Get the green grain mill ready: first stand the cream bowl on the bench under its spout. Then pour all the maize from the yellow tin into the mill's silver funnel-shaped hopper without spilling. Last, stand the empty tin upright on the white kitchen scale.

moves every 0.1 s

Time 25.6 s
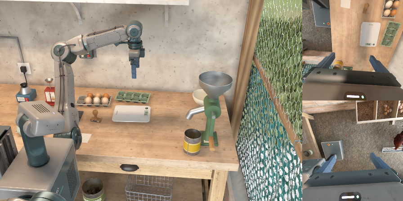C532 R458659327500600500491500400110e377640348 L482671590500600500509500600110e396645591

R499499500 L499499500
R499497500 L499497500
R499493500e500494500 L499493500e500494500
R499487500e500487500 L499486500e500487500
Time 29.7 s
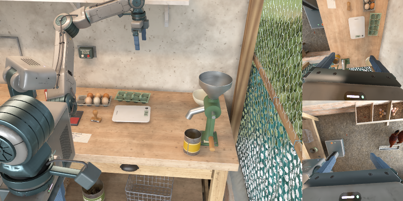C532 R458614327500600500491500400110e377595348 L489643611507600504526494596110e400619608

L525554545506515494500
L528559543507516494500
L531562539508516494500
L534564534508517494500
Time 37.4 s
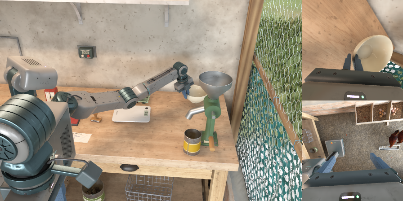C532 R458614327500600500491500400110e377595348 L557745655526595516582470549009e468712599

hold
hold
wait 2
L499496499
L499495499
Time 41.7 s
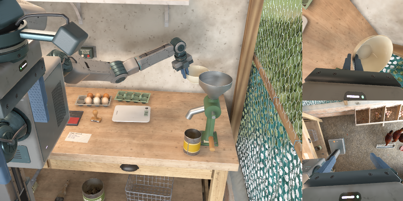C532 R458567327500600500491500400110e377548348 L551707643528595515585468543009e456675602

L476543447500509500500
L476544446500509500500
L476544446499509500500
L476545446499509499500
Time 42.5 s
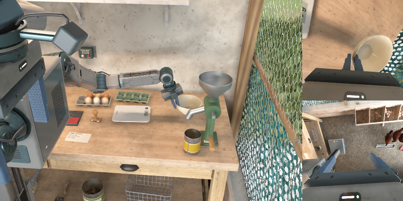C532 R458567327500600500491500400110e377548348 L537735611530595509591469526009e431692603

L476530438500509499500
L478520436500509500500
L480511437500508500500
L484509447500507499500
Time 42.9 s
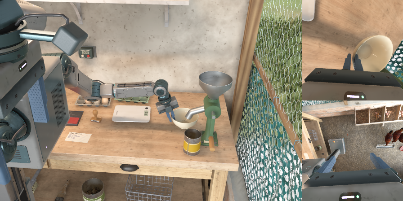C532 R458567327500600500491500400110e377548348 L530744589531595506594469516009e424701597

L487511459500505499500
L492513474
L495513485
L497511494
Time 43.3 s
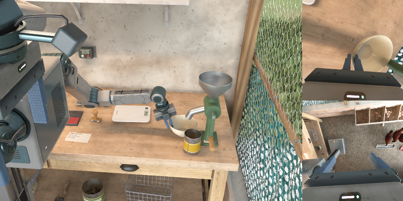C532 R458567327500600500491500400110e377548348 L527748581531595505594469513009e421707592

L498509497
L499504499
L499501500499500500536
L499499500
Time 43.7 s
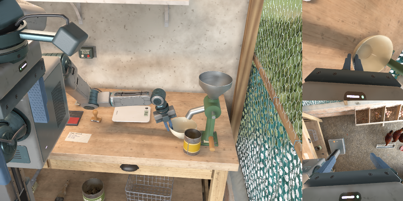C532 R458567327500600500491500400110e377548348 L527751580530595504594469513009e421709590

hold
L499498500500500499500
hold
L499499500
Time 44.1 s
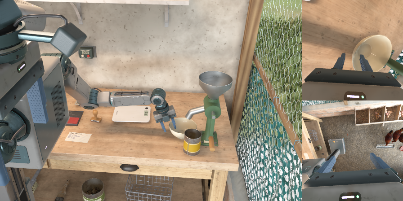C532 R458567327500600500491500400110e377548348 L527751580531595504594469513045e421708590

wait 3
R498499500
L499500501
hold
hold
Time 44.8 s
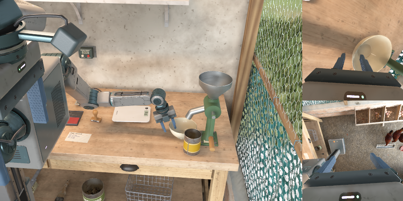C532 R458567327500600500491500400110e377548348 L527751580531595504594469513045e421708590

hold
hold
L498494500
L496489499501500500500
L493480499503501500500
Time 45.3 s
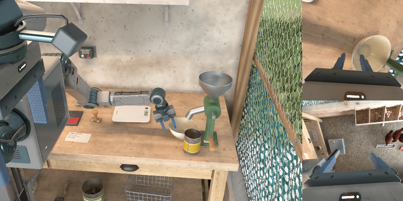C532 R458567327500600500491500400110e377548348 L526749580531595504594469513045e421708591

L491472499506501500503
L491466499512502501500
L494463497518503502511
L500463493522504502500
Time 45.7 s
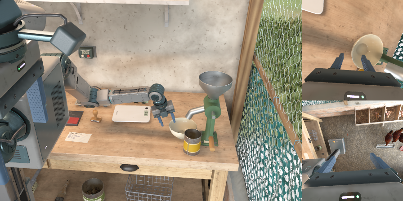C532 R457567327500600500491500400110e377548348 L524739580530594517595468506056e421707592

L506465488525504502509
L513469483526504502500
L518473480526504503507
L521478477526504503500
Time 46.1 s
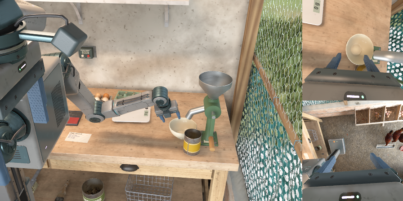C532 R458567327500600500491500400110e377548348 L528731576530588538595470494071e430717574

L522483475526504503508
L522488474526504503500
L523492473526504503508
L523495472526504503500
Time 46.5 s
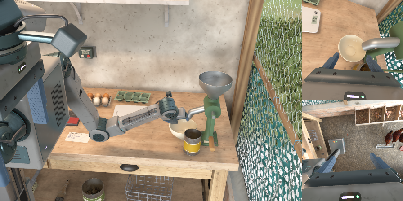C532 R458567326500600500491500400110e377548348 L536726566530573562596477481087e439725547

L522498471526504502508
L522500471527504502500
L521502471527505502507
L521503471526505503500
